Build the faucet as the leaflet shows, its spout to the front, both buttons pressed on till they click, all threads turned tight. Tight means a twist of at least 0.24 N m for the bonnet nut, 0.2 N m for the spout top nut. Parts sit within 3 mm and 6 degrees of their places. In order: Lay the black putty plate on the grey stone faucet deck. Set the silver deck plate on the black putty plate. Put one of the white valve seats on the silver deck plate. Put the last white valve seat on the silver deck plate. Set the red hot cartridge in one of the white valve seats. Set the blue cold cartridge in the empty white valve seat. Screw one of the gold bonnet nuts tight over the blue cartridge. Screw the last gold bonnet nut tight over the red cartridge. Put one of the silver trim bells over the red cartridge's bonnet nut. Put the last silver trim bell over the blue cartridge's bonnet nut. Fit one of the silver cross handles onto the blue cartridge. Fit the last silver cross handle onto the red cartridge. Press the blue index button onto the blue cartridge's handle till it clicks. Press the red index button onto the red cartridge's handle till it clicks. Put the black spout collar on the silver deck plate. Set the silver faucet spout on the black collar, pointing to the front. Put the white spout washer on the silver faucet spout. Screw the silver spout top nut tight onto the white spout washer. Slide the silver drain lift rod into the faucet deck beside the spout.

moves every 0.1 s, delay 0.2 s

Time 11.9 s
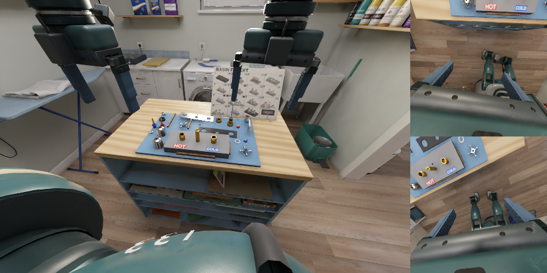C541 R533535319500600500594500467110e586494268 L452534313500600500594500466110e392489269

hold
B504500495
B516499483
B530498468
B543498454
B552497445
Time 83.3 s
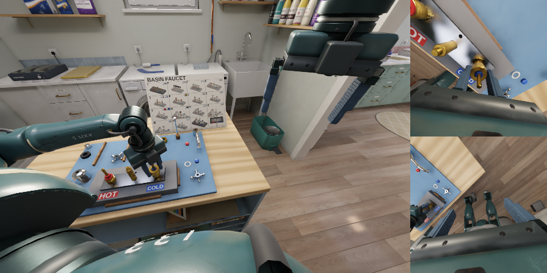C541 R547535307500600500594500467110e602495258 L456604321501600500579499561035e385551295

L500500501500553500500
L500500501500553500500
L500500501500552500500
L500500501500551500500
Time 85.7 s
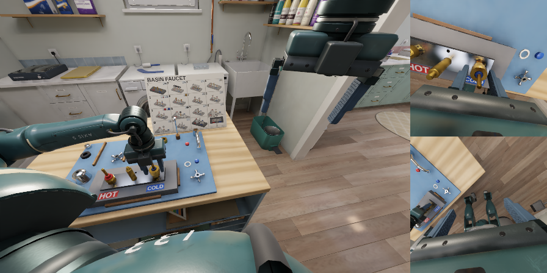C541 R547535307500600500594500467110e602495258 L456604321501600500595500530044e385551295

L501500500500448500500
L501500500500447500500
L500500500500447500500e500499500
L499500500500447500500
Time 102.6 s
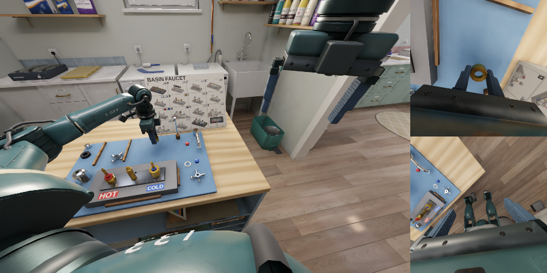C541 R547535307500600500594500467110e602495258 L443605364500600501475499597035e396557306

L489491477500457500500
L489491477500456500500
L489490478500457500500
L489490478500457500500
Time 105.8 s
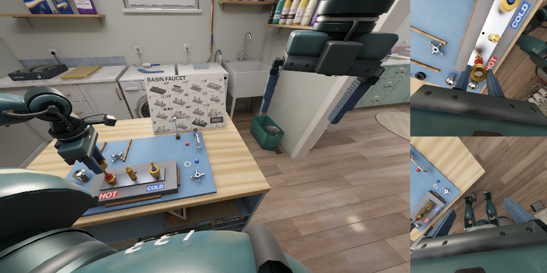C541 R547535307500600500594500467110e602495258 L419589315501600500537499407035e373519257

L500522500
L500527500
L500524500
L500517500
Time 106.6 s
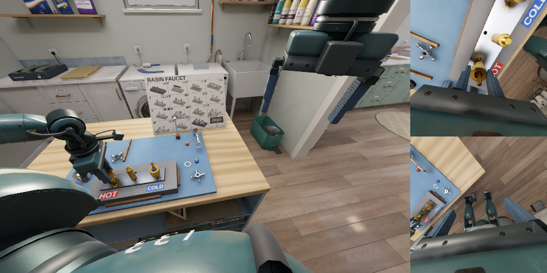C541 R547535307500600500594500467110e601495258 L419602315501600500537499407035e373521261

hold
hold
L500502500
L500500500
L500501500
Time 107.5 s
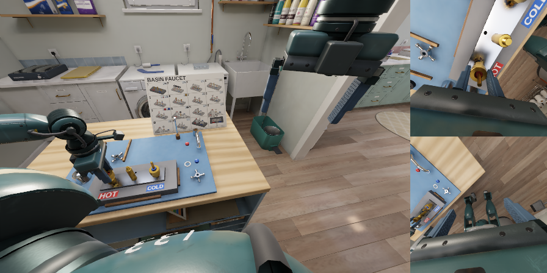C541 R547535307500600500594500467110e601495258 L419602315501600499537499407035e373521262

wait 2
L500503500
L500501501
hold
L500501502
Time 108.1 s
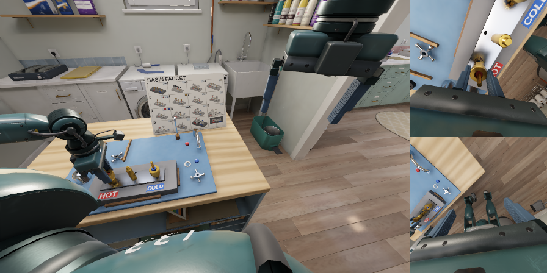C541 R547535307500600500594500467110e601495258 L419602315501600499537499407035e373521262

L499501502
hold
L498501501
L499501500
L499501499
L500501499
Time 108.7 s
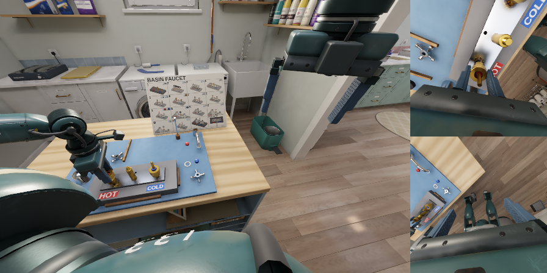C541 R547535307500600500594500467110e601495258 L419602315501600499537498407035e373521262

L501501499
L502501500
L502501501
L501500502
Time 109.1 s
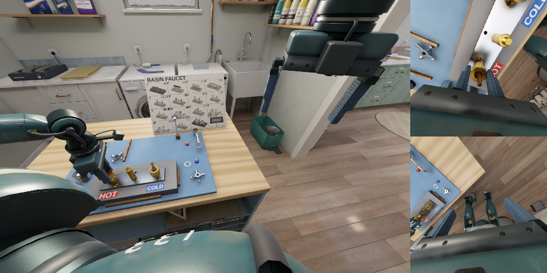C541 R547535307500600500594500467110e601495258 L419602315501600499537499407035e373521261

L500500503
L500501503
L500503502
L500505501
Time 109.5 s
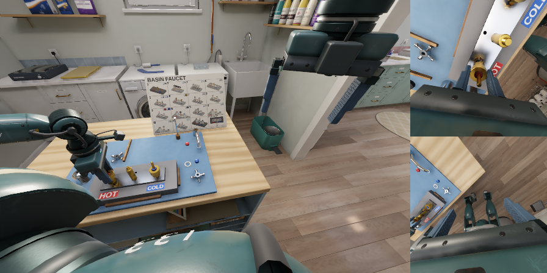C541 R547535307500600500594500467110e602495258 L419602315501600498537498407035e373521262

hold
hold
hold
L500501502501512500500
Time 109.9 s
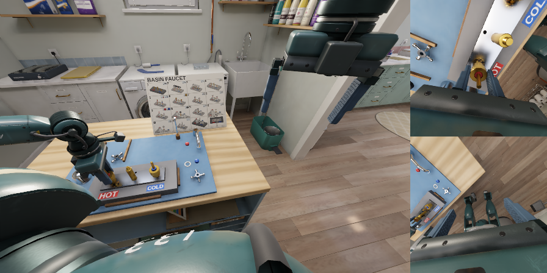C541 R547535307500600500594500467110e602495258 L419604315501600498537498407035e373521262

L500501502501525499500
L500501502501538499500e499502498
L500501502501547499500
L500501502501551499500
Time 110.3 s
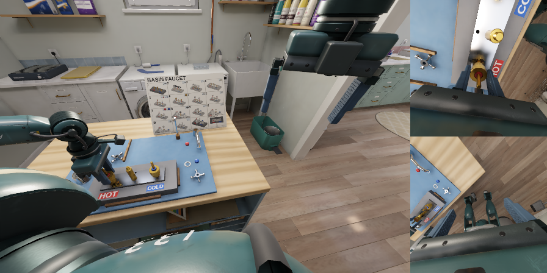C541 R547535307500600500594500467110e601495258 L419604315501600499512498401035e373521262

L500501502501552499500
L500501502501552499500
L500501502501552499500
L500501502501551499500e499503499
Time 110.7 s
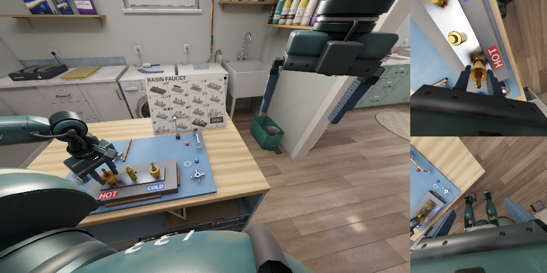C541 R547535307500600500594500467110e601495258 L419604314501600498449499414035e373521262

L500501502501552499500
L500501502501553499500
L500501502501553499500
L500501502500552498500
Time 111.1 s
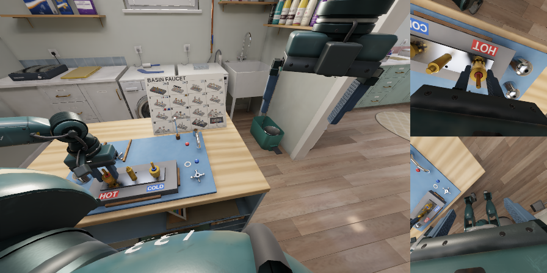C541 R547536307500600500594500467110e602495258 L419604314500600499401500485035e373522262

L501501502500552498500
L501501502501552499500e499502498
L501501502501553499500
L501501502500553499500
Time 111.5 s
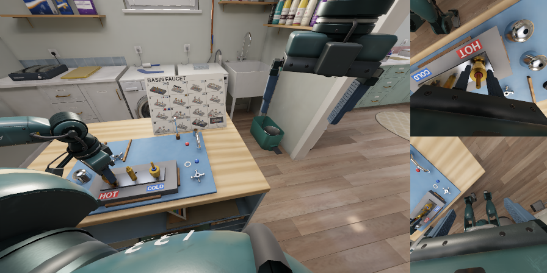C541 R547536307500600500594500467110e602495258 L419604314500600499419501559035e373521262

L501501502500552499500
L501501502500552498500
L501501502500552498500
L501501501500552499500e499503499
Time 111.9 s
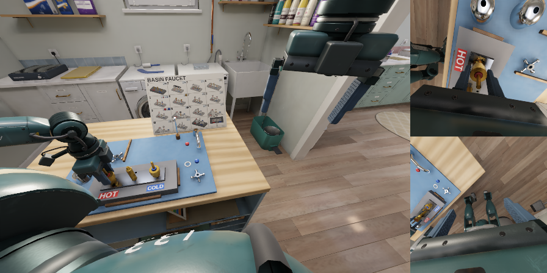C541 R547535307500600500594500467110e602495258 L419604315500600500484500599035e373521262

L501501501500552499500
L501501501500552499500
L501501501500553499500
L501501501500552499500
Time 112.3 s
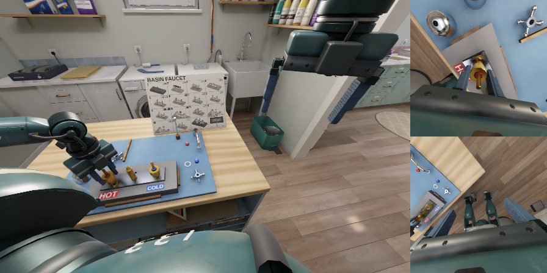C541 R547535307500600500594500467110e602495258 L419604315501600499559500581035e373522261

L501501501500552499500
L501501501500552499500
L501501501500550499500e499504500
L501501501500543499500
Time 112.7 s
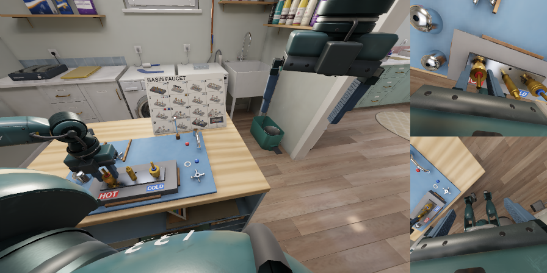C541 R547535307500600500594500467110e601495258 L419604315501600499599500517035e373521262

L501500501500532499500
L501500501500518499500
hold
hold
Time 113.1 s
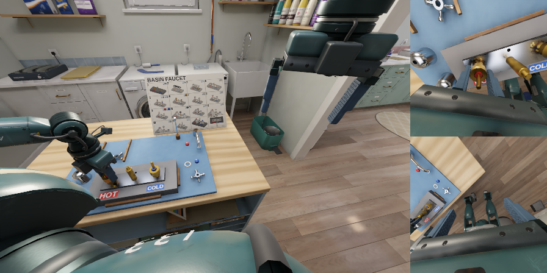C541 R547535307500600500594500467110e602495258 L419604315500600499592500461035e373522262

L501501501500500499510
L501501501500500499508
hold
hold
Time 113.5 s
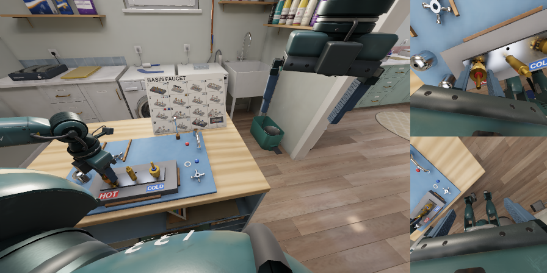C541 R547535307500600500594500467110e602495258 L419604315500600500591499459041e373522262

L500499500500498500500
L500499500500488500500
L500500500500475500500
L500500500500462500500
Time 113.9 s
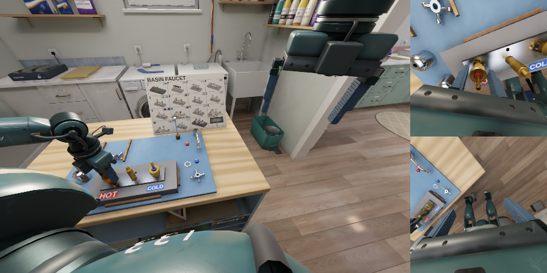C541 R547535307500600500594500467110e602495258 L419604315501600499593499463043e373522262

L500500500500453500500
L500500500500448501500
L500500500499447501500
L500500500500447500500e500503500
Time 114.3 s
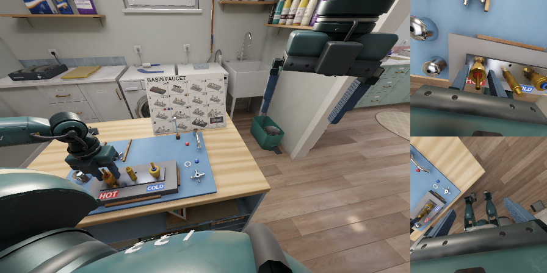C541 R547535307500600500594500467110e602495258 L419604315501600500597499522043e373522262

L500500500500447500500
L500500500500448500500
L500500500500448500500
L500500500500448501500
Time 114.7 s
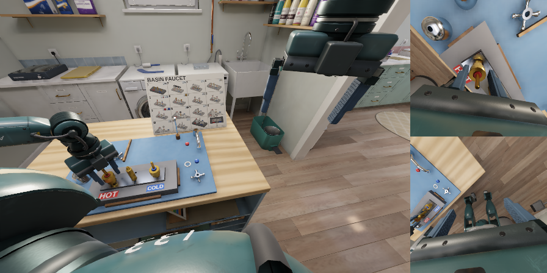C541 R547535307500600500594500467110e602495258 L419604315501600499551500586043e373522262

L500500499500447501500
L500500500500447500500e499502498
L500500500500447500500
L500500500500447500500
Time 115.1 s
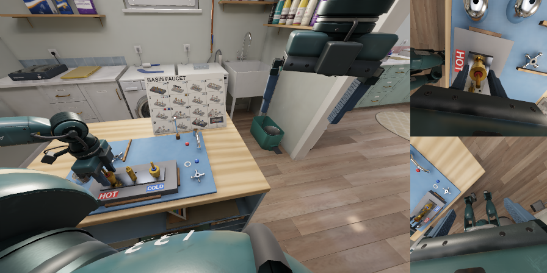C541 R547535307500600500594500467110e602495258 L419604315501600499475501597043e373521262

L500500500500448501500
L500500500500447501500
L500500500500447500500
L500500500500448500500
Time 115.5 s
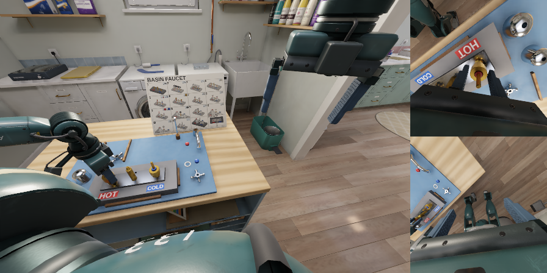C541 R547535307500600500594500467110e602495258 L419604315500600499413501549043e373522262

L500500500500448500500e500504500
L500500500500448500500
L500500500500447501500
L500500500499448501500
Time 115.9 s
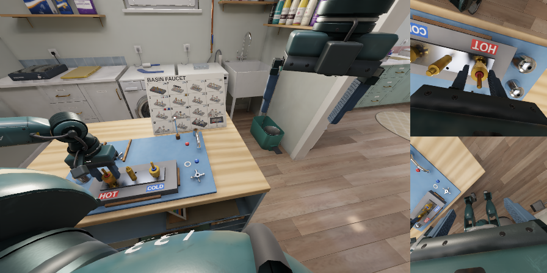C541 R547535307500600500594500467110e602495258 L419604315501600500404501472043e373522262

L500500500500447500500
L500500500500448500500
L500500500500450500500
L500500500500457501500
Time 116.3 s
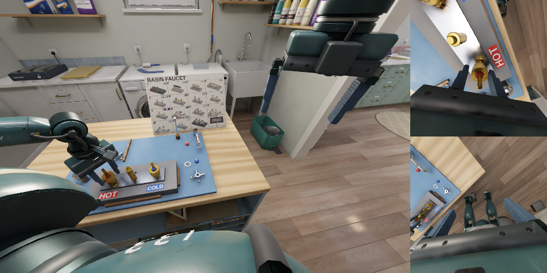C541 R547535307500600500594500467110e602495258 L419604315501600500453500412043e373522262

L500500500500468501486
L500500500500482500500
hold
hold
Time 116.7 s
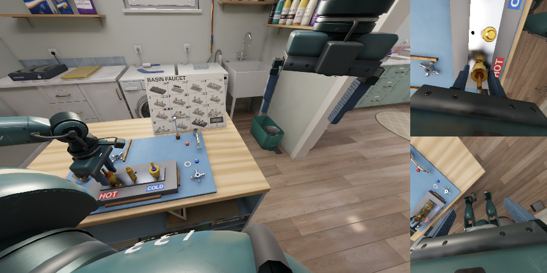C541 R547535307500600500594500467110e602495258 L419604315500600499508499400037e373521262

L500500501500502500500
L500500501500513500493e498504498
L500500501500526500504
L500500502500539499500
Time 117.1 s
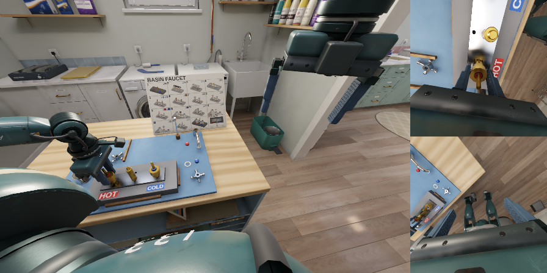C541 R547535307500600500594500467110e602495258 L419604315501600499508499400035e373521262

L500500502500548499500
L500500502500553499500
L500500502501554499500
L500500502501553499500
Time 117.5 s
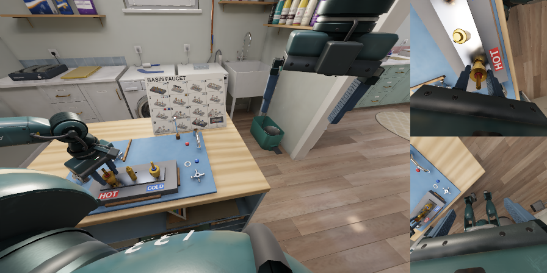C541 R547535307500600500594500467110e602495258 L419604314501600499449499414035e373522262

L500500502501554500500
L501500502501554499500e499503499
L501500503501554499500
L501500503501554499500
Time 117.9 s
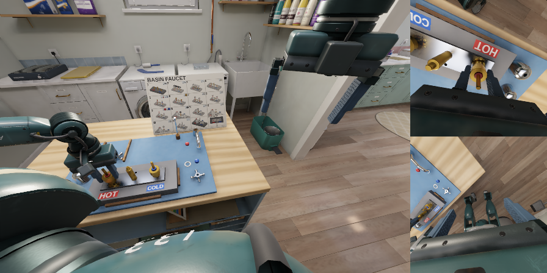C541 R547535307500600500594500467110e602495258 L419604314500600499403500477035e373521262

L501500503501554498500
L501500503500553498500
L502500502500554498500
L502500502501554498500
